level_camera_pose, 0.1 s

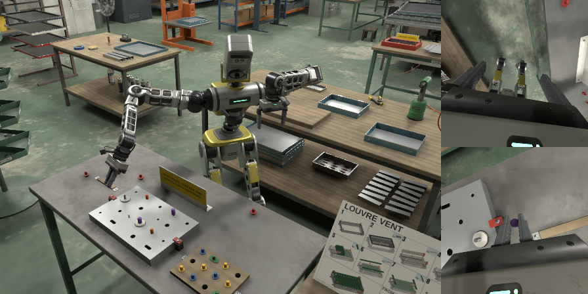R -508 965 1354, -42 82 -38, -67 1 74, 16. L 231 739 1495, 0 100 0, -94 0 -33, 110. Base. Camera 1051, 0 50 87, 100 0 0
R373741588458582462433501574016 L558685624500600500406500467110 B500500500

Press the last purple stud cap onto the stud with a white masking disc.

R383738584460582459429501571000
